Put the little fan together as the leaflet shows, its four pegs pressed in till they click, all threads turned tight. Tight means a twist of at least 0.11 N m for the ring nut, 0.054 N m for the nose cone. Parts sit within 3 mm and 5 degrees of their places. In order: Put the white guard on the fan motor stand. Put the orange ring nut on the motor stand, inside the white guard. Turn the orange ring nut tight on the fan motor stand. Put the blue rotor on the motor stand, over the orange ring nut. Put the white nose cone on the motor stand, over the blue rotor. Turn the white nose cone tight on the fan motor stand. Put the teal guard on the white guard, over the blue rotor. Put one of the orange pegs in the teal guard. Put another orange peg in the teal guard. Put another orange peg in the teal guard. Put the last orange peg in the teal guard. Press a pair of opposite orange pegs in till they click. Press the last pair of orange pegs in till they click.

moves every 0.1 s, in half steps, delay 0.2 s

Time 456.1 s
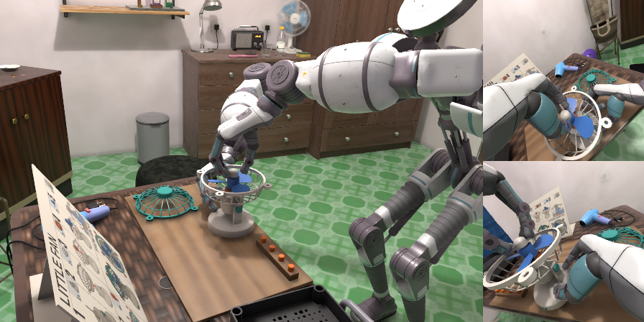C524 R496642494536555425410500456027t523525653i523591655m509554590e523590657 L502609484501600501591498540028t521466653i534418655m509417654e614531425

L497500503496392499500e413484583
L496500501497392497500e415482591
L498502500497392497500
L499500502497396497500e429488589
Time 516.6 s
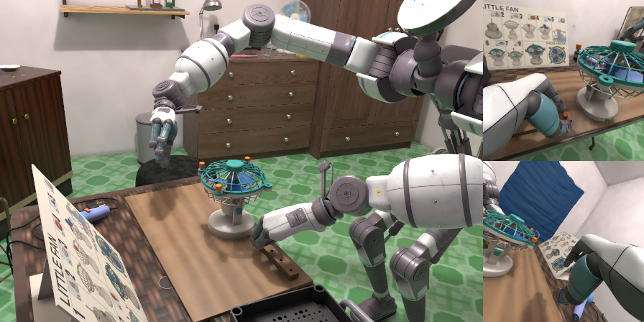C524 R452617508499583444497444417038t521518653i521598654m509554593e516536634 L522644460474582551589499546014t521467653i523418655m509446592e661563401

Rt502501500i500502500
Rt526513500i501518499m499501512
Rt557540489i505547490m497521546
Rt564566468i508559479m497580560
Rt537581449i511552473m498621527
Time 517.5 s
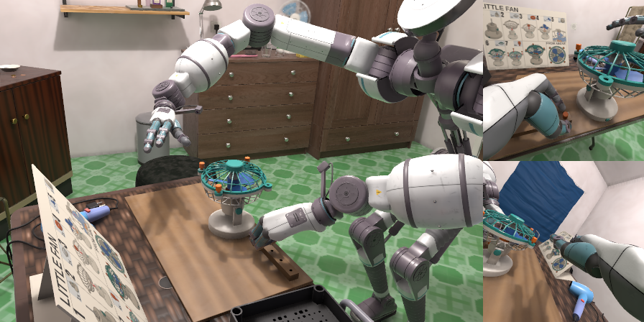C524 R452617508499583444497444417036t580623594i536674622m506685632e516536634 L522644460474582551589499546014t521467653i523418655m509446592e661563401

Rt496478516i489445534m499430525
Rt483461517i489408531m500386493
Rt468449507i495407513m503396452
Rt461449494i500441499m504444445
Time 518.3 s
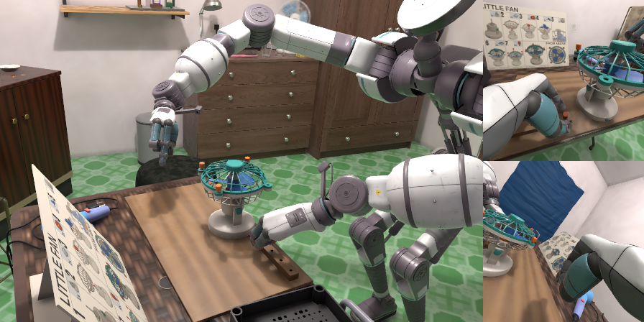C524 R452617508499583444498444417000t534557603i525564655m508554599e516536634 L522644460474582551589499546014t521467653i523418655m509446592e661563401

R515492492504500499500t498498498i500498499e502496508 L500498502t500493500i500506500
R531482482508498498500t498499499i500498500e506484509 L500498502498498500500t500495500i501509500
R555466466514498497500i500497499e510460500 Lt500495500i501505500
R579454452519498495500i500498500e514440488 Lt500495500i501505500
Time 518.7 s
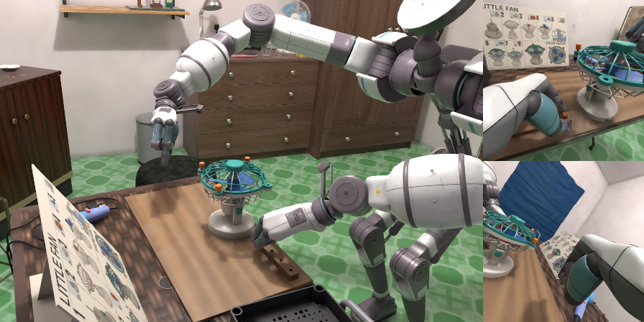C524 R454616506500584446497446416000t530555600i526560653m508554593e517535635 L522644460473582551588500547007t521461653i523423655m509446593e661563401

R590444441523496494500i500498500e518430479
R589448443525496494500e518432471 Lt500497499i500504499
R571460454521498495500i500501500e514442466 Lt500495498i500505498m500500497
R552474467516498496500e512458472 L498498500t500492498i501509498m500501496
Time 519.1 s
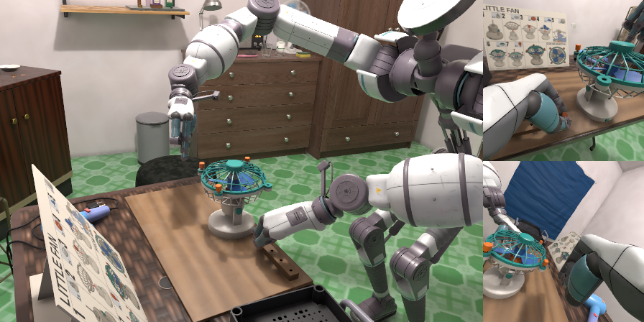C524 R474605495504592461498461408000t529555600i526559653m508554593e520522631 L523644460473582550588500547002t522458653i524427655m509446592e661563401

R529494483e502488485 L498492500t500491498i501509498
R513508493i500501500e497506495 L500480502m500500496
R502508500e496508501 L500464502500494500500t501492498i501508498m500500496
R500502500e498504500 L504446507498486499500t501494498i501506498m500500496
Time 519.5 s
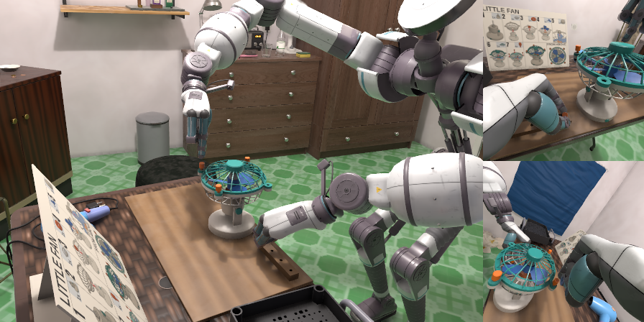C524 R479604492505594466498466406000t529554600i526560654m508554593e521518628 L522641460473582550588500548000t521458653i524428655m509446587e661562401

Re500500498 L511424512497472497500t501495499i501505499m500500496
L514404517495460497500
L519390518496456499500m500499498e497466503
L518386524498456499500i500504498e484456504
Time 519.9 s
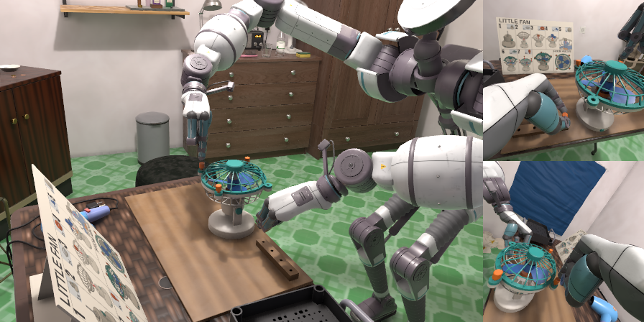C524 R479604492505594465498466406000t529554600i526560654m508554593e521518628 L524625462464584541576500565001t521458654i524428656m509446583e664559401

L509392537500454500500t500496499m500499500e455452511
L502416551500452500500m500500502e428460516
L491444554501454504500e405472525
L489478546503462503500t501492498i501508498e412484526
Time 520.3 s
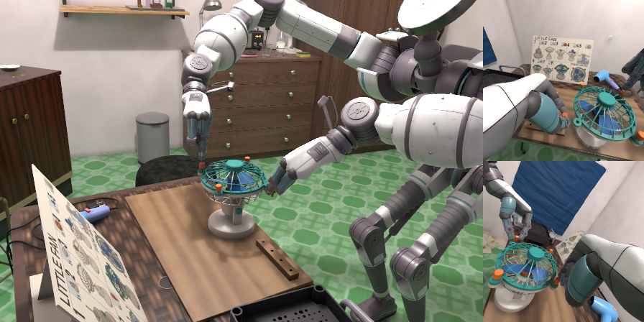C524 R479604492505594465498465406000t529554600i526560654m508554593e521518628 L526605469452583528551501586001t521458654i524428655m509445583e656551403

L492504527502478501500t501487496i502512496m500500499
R500496498500500500500 L496510509500492500500t501485495i502514495m500499497
Lt501487496i502512496
Lt501492498i501508498m500500497
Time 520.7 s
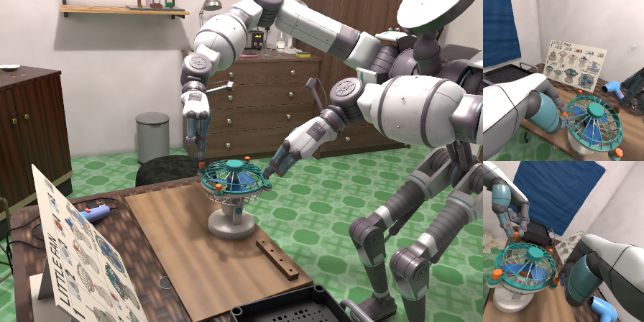C524 R479604492506594465498466406000t529554600i526560654m508554593e521518628 L524605473447582522538500592000t521457653i524429655m509445583e645549406

L500502502t501494498i501506498m500500498
Li501506498
Lt501494499
Lt501493498m500500501
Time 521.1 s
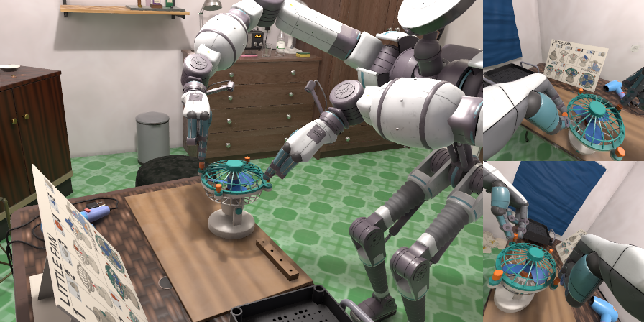C524 R479604492506594466498466406000t529554600i526560654m508554593e521518627 L524605473447582522539500592001t521458653i524428655m509445580e644549406

Lt501491498i501508498m500500501
Lm500500499
L498500500500500498500
L498502499501500494500t501493498i501507498
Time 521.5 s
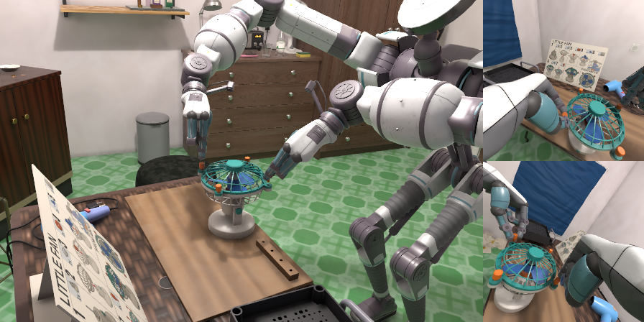C524 R479604492506594466498466406000t529554600i526560654m508554593e521518627 L524605473448582522539500592001t521457653i524428655m509445580e644549406

L496504499500500490500t501494498i501506498
L498508499500500492500t501495499i501505499m500500501
L498510500501500494500m500500503
L500512500
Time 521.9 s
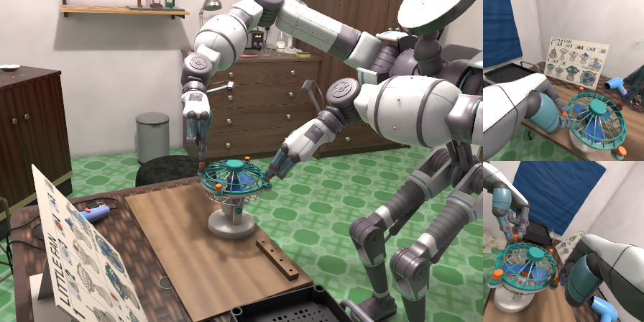C524 R479604492506594466498466406000t529554600i526560654m508554593e521518627 L524607473452585522539498592001t521458653i524428655m509445580e643549407

L500510500t501496499i501504499m500501503
L500508500m500501502
L500508500m500500502
L500508500t500496499m500500502
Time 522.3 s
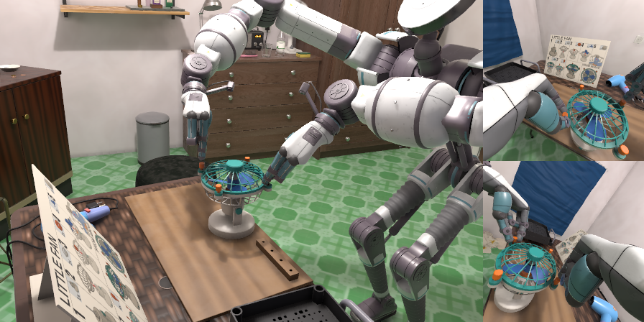C524 R479604492506594466498466406000t529554600i526560654m508554593e521518627 L524608473453585522539498592001t522458654i525428655m509446583e642549407

L500510500i500504499
L500510500t499497499i499503499m500500502
L500508500i500503499m500500502
Lt500498499m500500503
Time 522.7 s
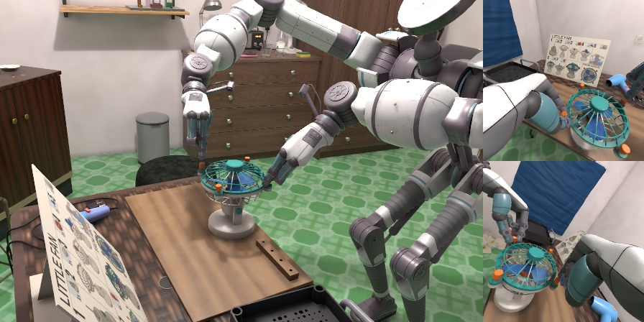C524 R479604492506594466498466406000t529554600i526560654m508554593e521518627 L524610473453585522539497592001t522458653i524428655m509445585e642550407

L500504500t500497499
Lt500495499i501505499m500500501
Lt500492498i501507498m500500498
Lt501489497i502511496m500500496
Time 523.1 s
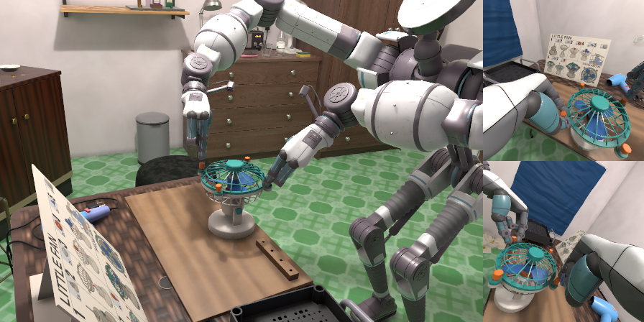C524 R479604492506594466498466406000t529554600i526560654m508554593e521518627 L524610473453585522539498592001t522458653i524428655m509445588e642551407

hold
Lm500500496
Lt501486496i502513496m500500496
R501498498e499506502 Lt501485495i502515495
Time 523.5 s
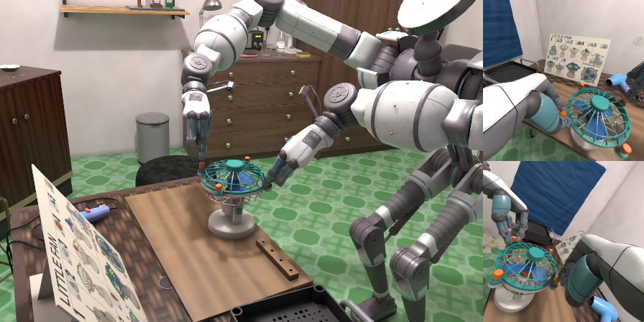C524 R479604492506594466498466406000t529554600i526560654m508554593e521518627 L524610473453585522539497592000t522457653i525429655m509445583e642551407

R511494495498496500500e497516511 Lt501486496i501513496m500499497e500494502
R528488489496492499500e493522514 L498502500t501487497
R552482477494488499500e492528516 L497500503t501488497i501512496
R572476466494486499500e491530515 Lt501489497i502511496
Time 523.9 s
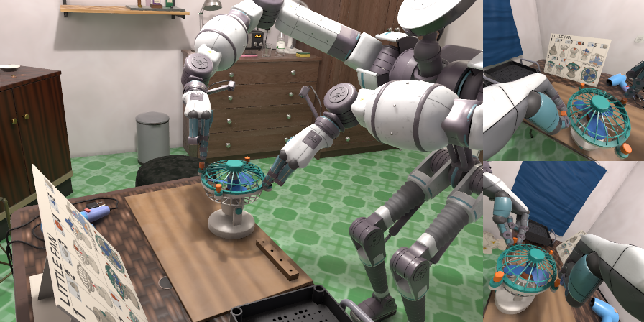C524 R482603491507593464500464407000t529554600i526560654m508554593e520520629 L524610473453585522539498592000t522457653i524429655m509444579e642550407

R592478457496488499500e496512501 L498502500t501492497i501508497
R601480450496490499500e501492487 L498502500t501494498i501506498
R605492451496490499500 L498502500t501495499m500500501
R597504460496492499500 Lt502491498i502510497
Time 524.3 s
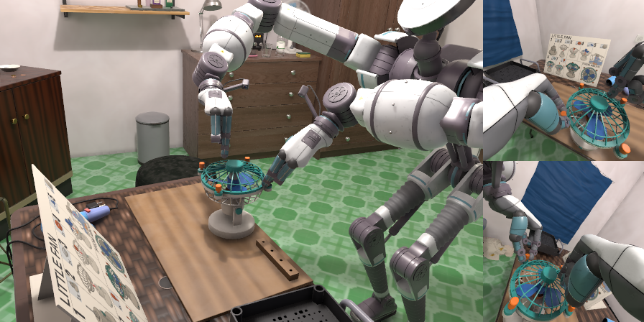C524 R502598481510592462509461408000t529554600i526560654m508554593e519522629 L524610473453585522538498592001t521457653i524428655m509444579e642550407

R581512470496492499500
R563516478496494499500 Lt501489497i501511497m500500499
R544520485496496499500
R529520491498498499500
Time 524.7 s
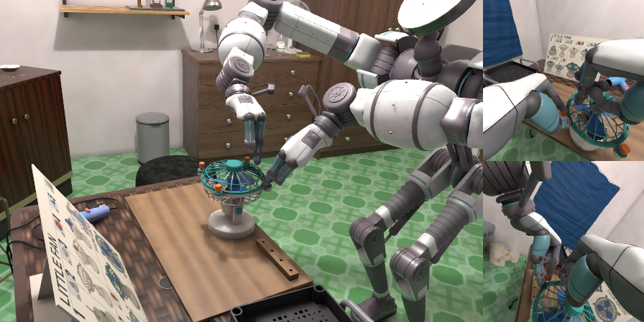C524 R517600476512591460513459410000t529554600i526560654m508554593e519522626 L524610473453585522539497592000t522457653i524429655m509444580e641550407

R515518494 Lt502491498i502509497
R507512496 Lt502493499i501507498
Lt502495499i501505498m500500501
Lt501496499i500504499m500500502
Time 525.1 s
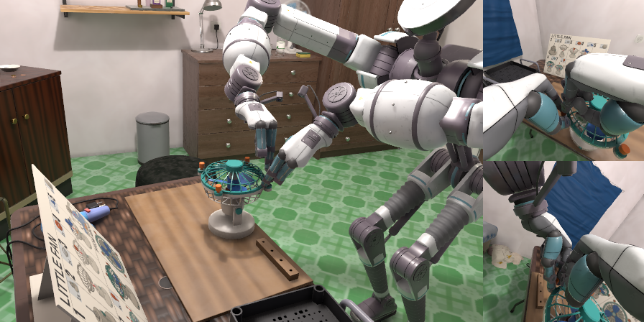C524 R521603474513590459513458410000t529554600i526560654m508554593e518524625 L524610473453585522539498592001t521458654i524429655m509444579e641550407

Lt501497499i500503499m500501504
Li500503499m500501505
Lm500501505
Lt501496499i501504499
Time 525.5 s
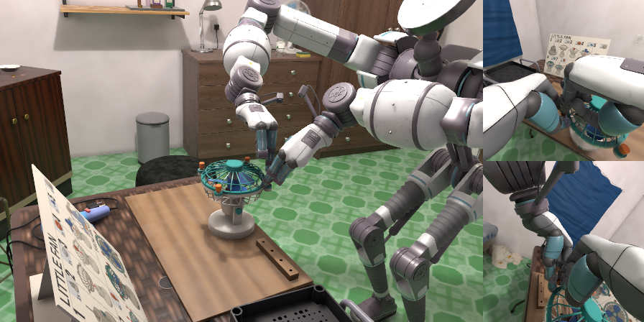C524 R521603474513590459513458410000t529554600i526560654m508554593e518525625 L524610473453585522539498592001t522458653i524428655m509445584e641550407

Lt501492498i501507498m500500501
Lt501489497i502511497m500499497
R500502500 Lt501489497m500500496
R500506500500498500500
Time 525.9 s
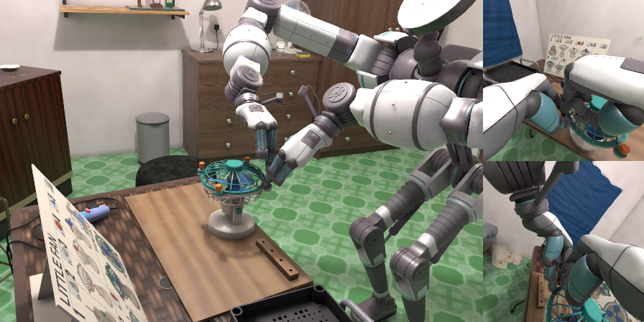C524 R521603474513590459513458410000t529554600i526560654m508554593e518525625 L524610473453585522539498592000t522458653i524428655m509445585e641550407

R501510498 Lt501491497i501508497m500500497
R500512498 Lt501493498i501507498m500499497
R500510500 Lt501494499i500506498
R498508500 Lt501492498i501508498
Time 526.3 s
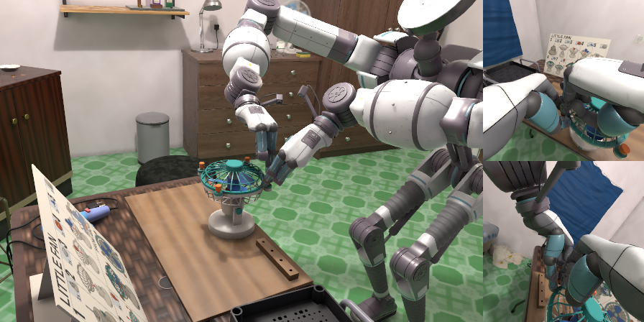C524 R521605474513590459514458410000t529554600i526560654m508554593e517526624 L524610473453585522539498592000t521457653i525428655m509445580e641550407

R498508500 Lt501490497i501509497
R498508500 Lt501492498i501508498
R498510500i499502501 Lt501496499i501504498m500500501
R500512500 Li501504499m500500503
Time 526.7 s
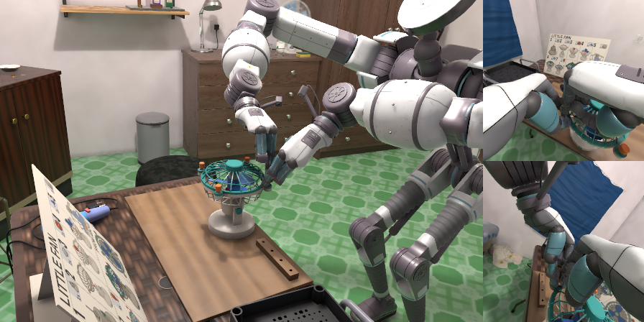C524 R521606474513590459514458411000t529554600i526560654m508554593e517527624 L524610474453585522539498592001t521457653i524428655m509445579e641550407

R500512500i500501500 Lt501497499m500501504
R500514500 Lt501496499m500501504
Ri500499500 Li500507498
R500510500i500501500 Lt501495499m499500500
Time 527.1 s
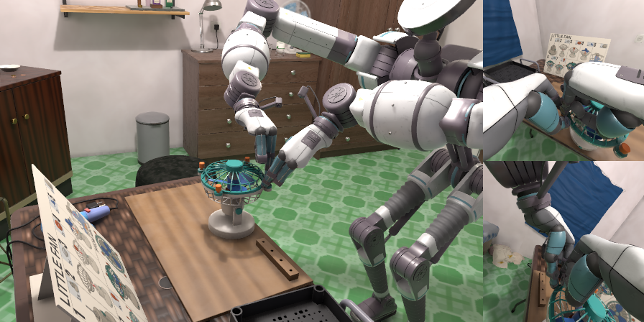C524 R521607474513590459514457411000t529554600i526560654m508554593e517528624 L524610473453586522538497592001t521458653i524428655m509446584e641550407

Ri499500500 Li501506498m500500499
Ri500498499
Ri500498499
R500510500i500498499
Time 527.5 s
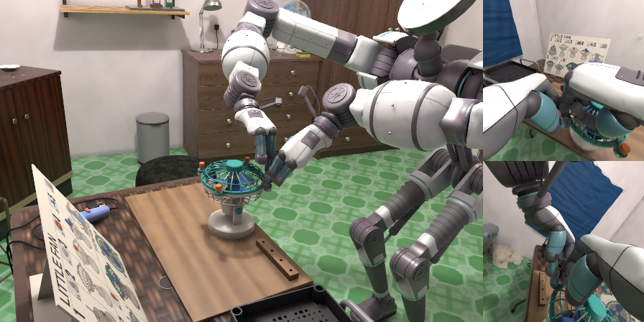C524 R521607474513590459514457411000t529555600i526561654m508554593e517528625 L524610474453585522539497592001t521458653i524428655m509446583e641550407

Ri499502501 Lt502494498i501507498m500499499
Lt502493498m500499498
Ri500501500
R500506500i500498499 Lt501496499i501505498
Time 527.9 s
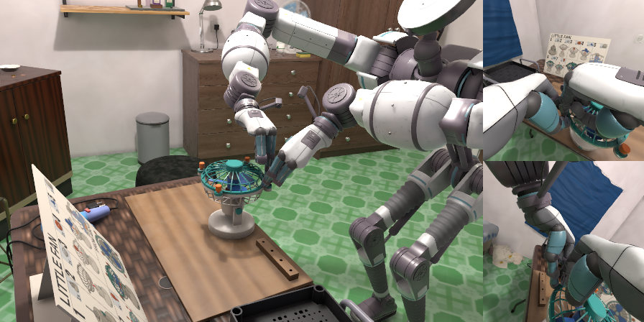C524 R521607474513590459514457411000t529555600i525562654m508554593e517528625 L523610474453585522538497592001t521457653i524428655m509445582e641550407

R500500500i500496499 Lt500499500i500501500m500500501
R500490500i501495499 Lt500501500i500499500
R498484500i501493498
R491476504500502500500i500497499 Lt500501500i500499500
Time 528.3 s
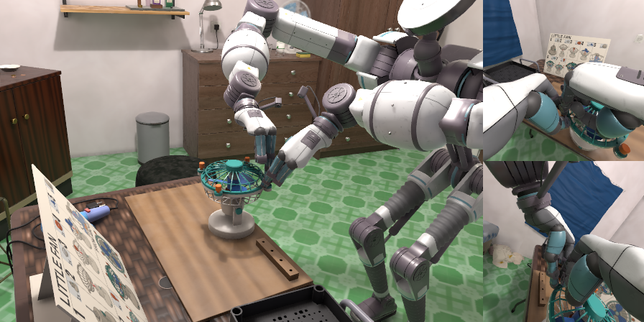C524 R521606474513590459514458411000t529555600i526560654m508554593e517527625 L523610474453585522539497592002t521458653i524427655m509445582e641550407

R474468511504506501500i500499500 Lt500501500i500499500
R453466520506510501500i500501500 Lt500504500i499496500
R427472530506512501500 Lt500507500i499492500m500500503
R403486542506510501500 L500498500t500508500i499491500
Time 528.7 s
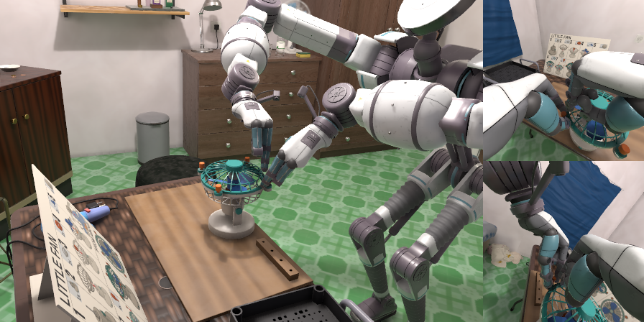C524 R516600476511591461511460409000t529555600i526560654m508554593e519521626 L523610474453585522539498592005t521460653i524425655m509445583e641550407

R388494548504508499500i500501500 L500490500t500505500m500502506
R390500548504508499500 L502480500496504499500m499501506
R397510544504510501500e495524520 L504474499482518500500m500501505
R412514536507512502500e493526514 L504474499467534502500m500500503
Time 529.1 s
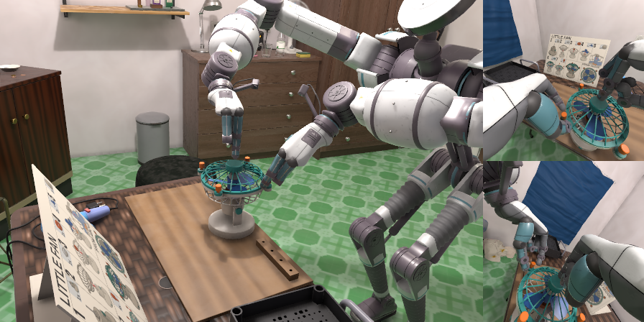C524 R495599486510592463505462407000t529554600i526560654m508554593e520521630 L524608473453586522539498592016t521467653i523416655m509446589e642549407

R432520527504510501500e493522504 L502480501459544500500m500500502
R455520517504508501500e499508502 L500488500456550496500m500499502
R478520510e498506499 L500490500456552496500
R493516504e498506499 L502494501457552494500
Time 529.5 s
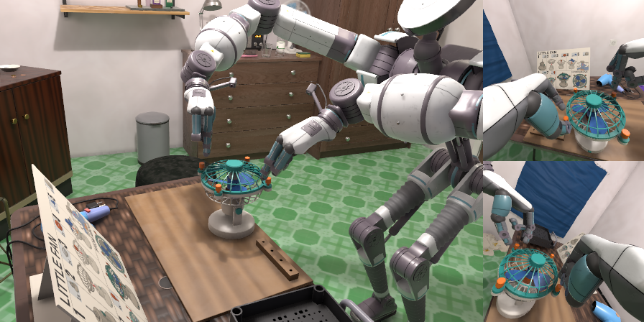C524 R480602492507594465499465406000t529554600i526560654m508554593e519525632 L524604473459590511564520574016t521468653i523416655m509446592e645544407

Re500500498 L501492504461552493500
R500502500 L500494502467546492500
L500496500476534494500
L500498500484522496500
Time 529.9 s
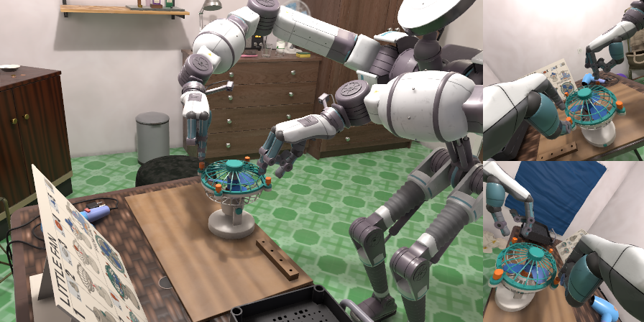C524 R479604492506594466498466406000t529554600i526560654m508554593e518526632 L525603473465594497587533536017t521468653i523416655m509445593e650539406

hold
hold
hold
Lt510496500i500497500m499500502
